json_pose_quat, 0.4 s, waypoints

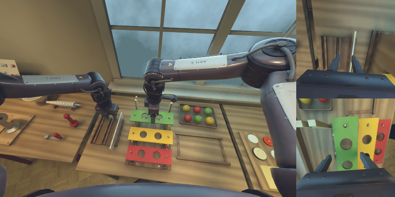R 469 -27 198, 0 0 -100, -100 7 0, 88. L 488 219 120, 0 0 -100, -13 -99 0, 36. Base. Head 0 50. Camera 134 2 727, 64 0 -77, 0 -100 0
{"right": {"position": [0.469, -0.027, 0.198], "rotation": [0.000, 0.680, -0.733, 0.001], "gripper": 0.088}, "left": {"position": [0.488, 0.219, 0.120], "rotation": [0.002, 0.998, -0.065, 0.000], "gripper": 0.036}, "base": [0.000, 0.000, 0.000], "head": [0.000, 0.873]}

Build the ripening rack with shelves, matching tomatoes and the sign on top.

{"right": {"position": [0.506, -0.102, 0.206], "rotation": [0.001, 0.800, -0.599, 0.002]}, "left": {"rotation": [0.001, 0.998, -0.065, 0.000]}, "head": [0.002, 0.873]}
